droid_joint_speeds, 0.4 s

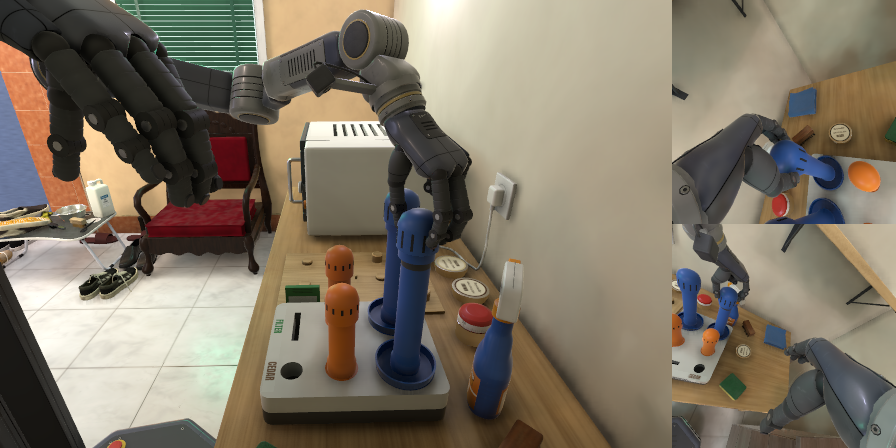R joints 85 104 -35 137 104 -110 81, 290 -270 413, 0 0 -100, 90 -44 0, 96, tips 15 -12 123, 21 106 124, 4 106 125, -13 107 122, -28 104 102. L joints -7 82 -64 52 74 -68 -11, 564 -167 294, 0 -1 -100, -42 91 -1, 45, tips 15 -17 124, 24 -76 125, 6 -77 125, -10 -42 56, -22 -42 51. Torso joints 569. Base. Camera 384 -543 488, 18 89 -43, 98 -20 0

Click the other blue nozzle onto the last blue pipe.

[-0.01, 0.00, -0.03, -0.01, -0.02, 0.01, -0.01, 0.00, 0.000, 0.000, 0.000, 0.000, 0.000, 0.000, 0.000, 0.000, 0.000, 0.000, 0.000, 0.000, 0.000, 0.000, 0.000, 0.01, -0.09, -0.08, -0.02, 0.00, 0.12, -0.03, 0.69, 0.000, 0.000, 0.000, 0.000, 0.000, 0.000, 0.000, 0.000, 0.000, 0.000, 0.000, 0.000, 0.000, 0.000, 0.000, -0.001, 0.000, 0.000, 0.000]
